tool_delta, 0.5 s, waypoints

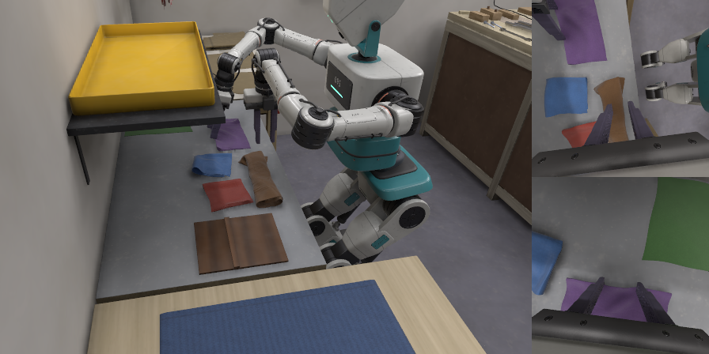R -190 732 1387, -26 96 -7, -25 0 97, 74. L 6 646 1170, 0 100 4, 98 0 20, 36. Base. Camera 756, 1 56 83, 100 -1 0

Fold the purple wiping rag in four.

R499500507500500500490 B500500500
